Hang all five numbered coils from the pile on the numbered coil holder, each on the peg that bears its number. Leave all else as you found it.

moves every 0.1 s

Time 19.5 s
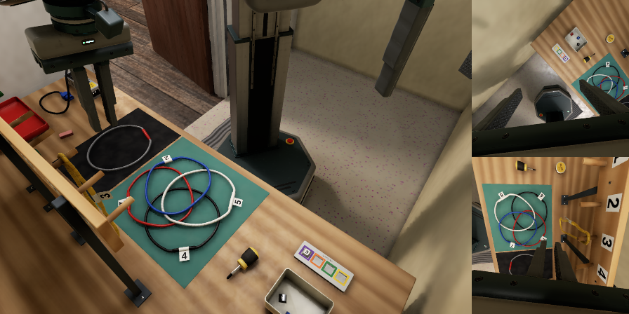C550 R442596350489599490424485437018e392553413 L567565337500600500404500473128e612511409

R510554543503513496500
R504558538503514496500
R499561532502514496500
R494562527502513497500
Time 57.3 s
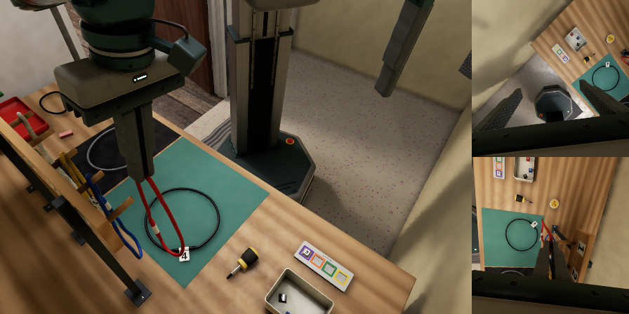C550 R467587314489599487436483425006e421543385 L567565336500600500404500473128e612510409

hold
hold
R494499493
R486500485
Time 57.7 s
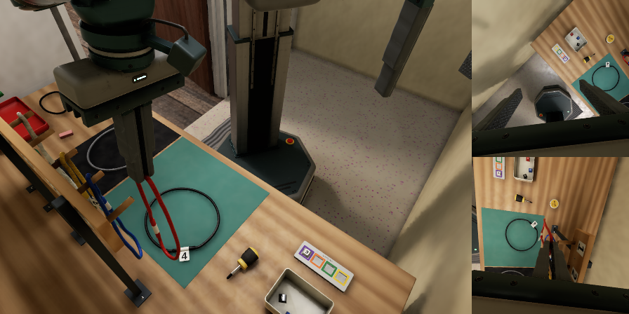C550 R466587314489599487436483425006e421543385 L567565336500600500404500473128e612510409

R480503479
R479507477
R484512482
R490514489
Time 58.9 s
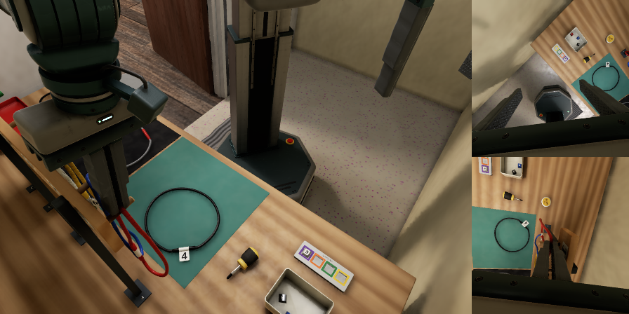C550 R458593305489599487436483425006e422545384 L567565336500600500404500473128e612510409

hold
hold
hold
hold
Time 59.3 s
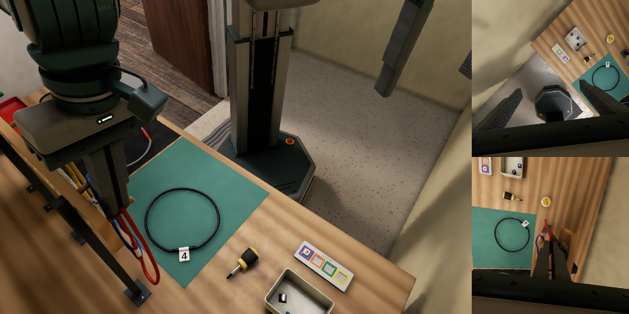C550 R458592305489599487436483425006e422545384 L567565336500600500404500473128e612510409

hold
R501498502500500500512
hold
hold
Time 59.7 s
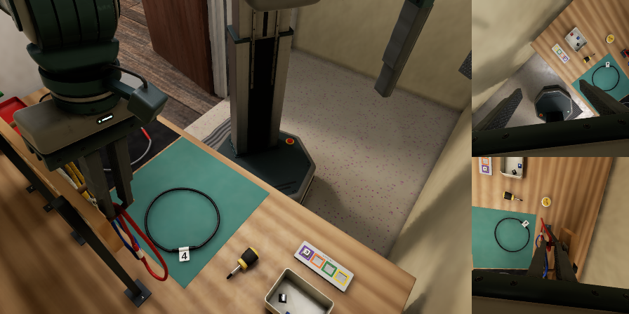C550 R458592305489599487436483425018e422545384 L567565336500600500404500473128e612510409

hold
hold
hold
hold
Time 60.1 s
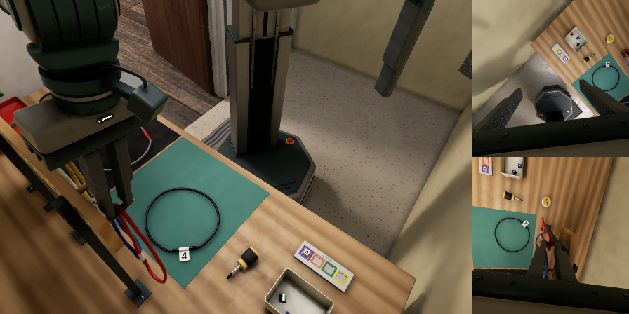C550 R458592305489599487436483425018e422545384 L567565336500600500404500473128e612510409

hold
hold
hold
hold
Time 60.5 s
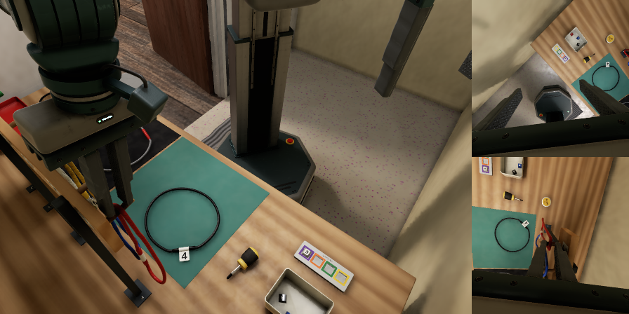C550 R458592305489599487436483425018e422545384 L567565336500600500404500473128e612510409

hold
hold
hold
hold
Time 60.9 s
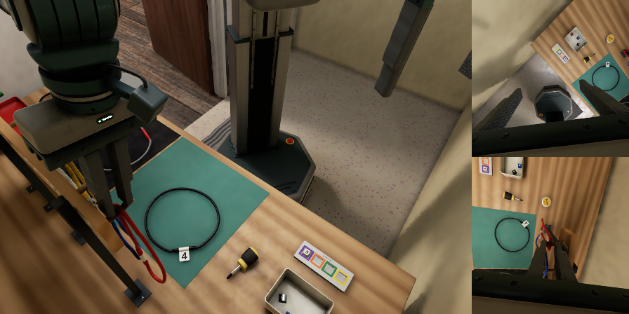C550 R458592305489599487436483425018e422545384 L567565336500600500404500473128e612510409

hold
hold
R506488506
R511480514
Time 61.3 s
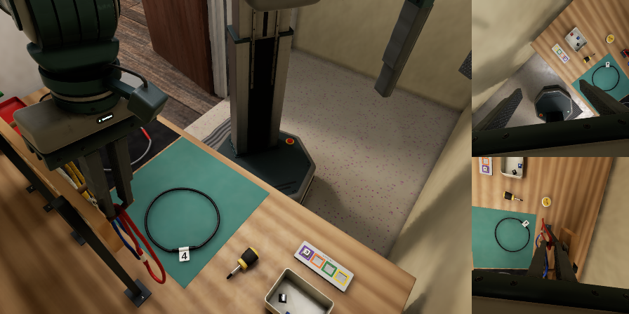C550 R458592305489599487436483425018e422545384 L567565336500600500404500473128e612510409

R522482528501500499500
R530495541
R529516547502500498500e489508507
R524534548503500498500
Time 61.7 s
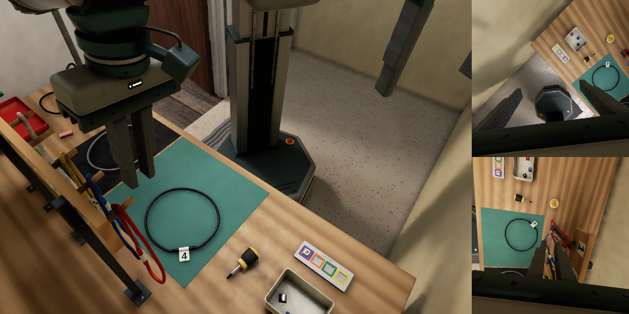C550 R467589316489599488436484425018e419545386 L567565337500600500404500473128e612510409

R517548545504500497500
R512555543
R510558542503500497500
R509559542503500497500
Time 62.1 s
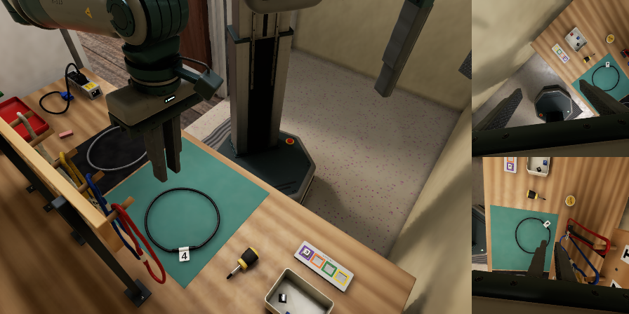C550 R471607330492599490436487424018e413552391 L567565336500600500404500473128e611511409

R509559541503500497500
R509559541503500498500
R509558540503500498500e490521511
R509558540503499498500
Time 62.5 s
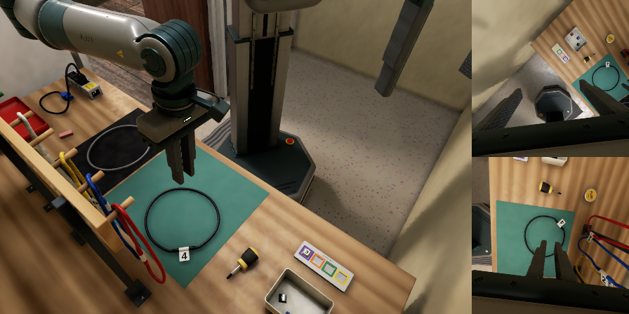C550 R474626342494600493436491424018e408560395 L567565337500600500404500473128e612511409

R509558541503499497500
R509559541503500497500
R509558540503500497500
R508559538
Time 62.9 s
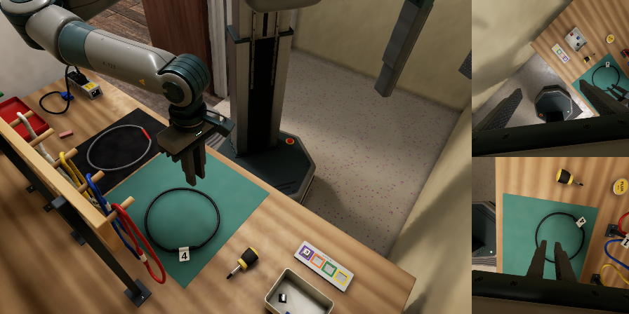C550 R477646355497600497436495424018e406568399 L567565337500600500404500473128e612511409

R507560533502500498500
R506561527502500498500e503524504
R505553519502500498500
R503541511
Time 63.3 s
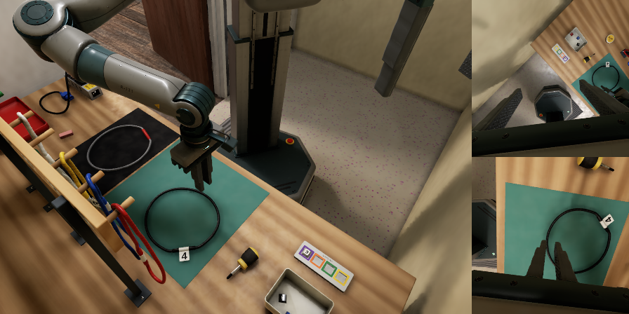C550 R479666365499600499436499424018e406576401 L567565336500600500404500473128e612510409

R502524506501500499500
hold
R500503502
hold
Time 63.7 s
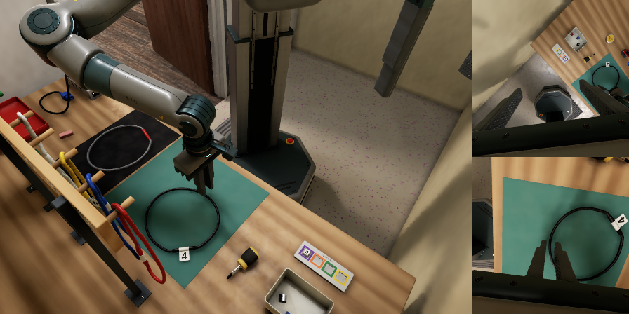C550 R479673366500600500436500424018e407578401 L567565336500600500404500473128e612510409

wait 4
R501499500
hold
hold
hold
R500508501500500500508
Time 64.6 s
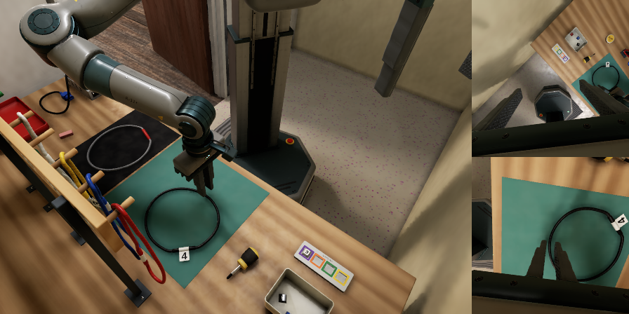C550 R479673365500600500436500424018e407578401 L567565336500600500404500473128e612510409

R500518501
R500524501
R501522501
R501515501
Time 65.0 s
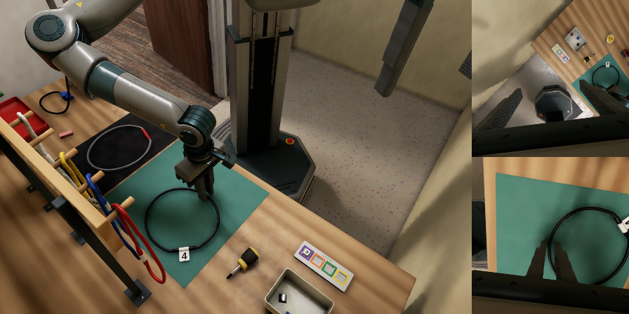C550 R479680365500600501436500424018e409581401 L567565336500600500404500473128e612510409

hold
hold
hold
hold
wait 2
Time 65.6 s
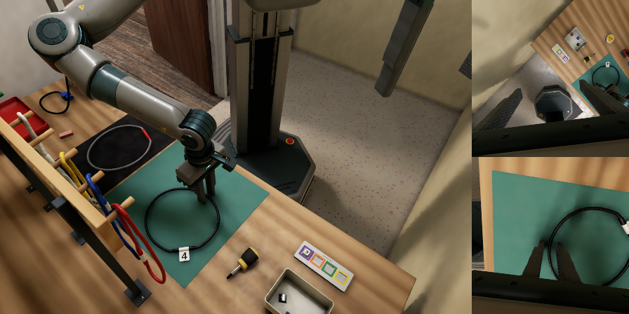C550 R479682365500600501436500424026e409582401 L567565336500600500404500473128e612510409

R501499501500500500474
hold
hold
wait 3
R500486501
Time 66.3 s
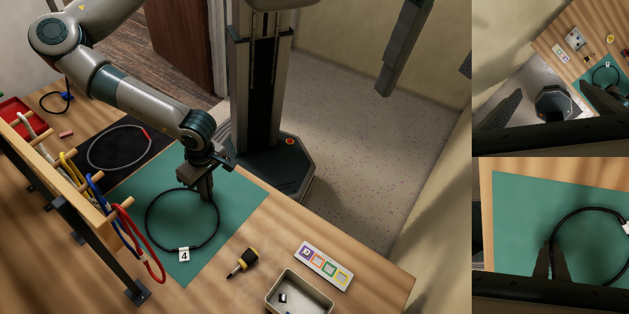C550 R479682365500600501436500424006e409583401 L567565336500600500404500473128e612510409

R499471501
R495454499499500500500
R490443499499500501500
R484437498498500501500e483468507
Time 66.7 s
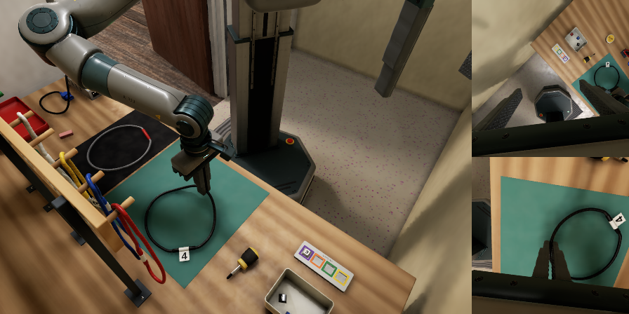C550 R478670365500600500436500424006e406577402 L567565336500600500404500473128e612510409

R478435496498500502500
R474436495498500502500
R472436494498500502500
R470437493498500502500
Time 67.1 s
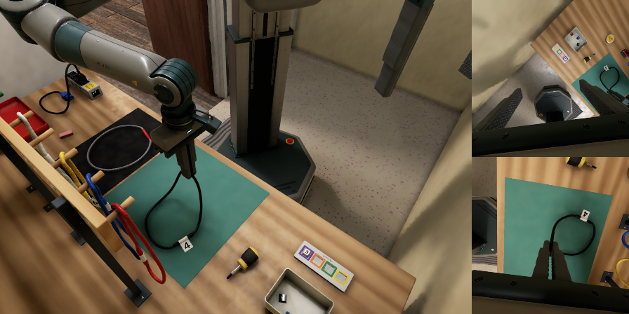C550 R470649363498600497436496424006e399566407 L567565336500600500404500473128e612511409

R470437494498500503500
R470437494498500503500
R470437494498500503500
R469437493498500502500
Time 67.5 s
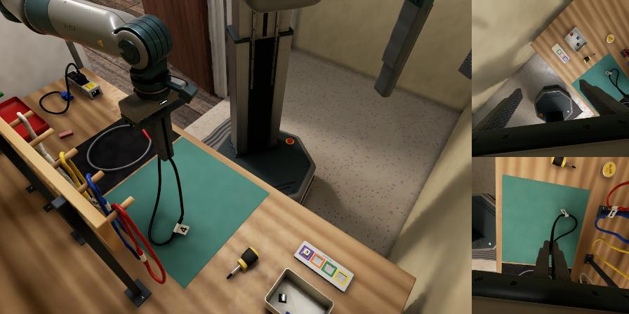C550 R461631361495600495436493424006e393558413 L567565336500600500404500473128e612511409

R468438493497500502500
R466440492497500502500
R463442492497500503500
R459444491498501503500
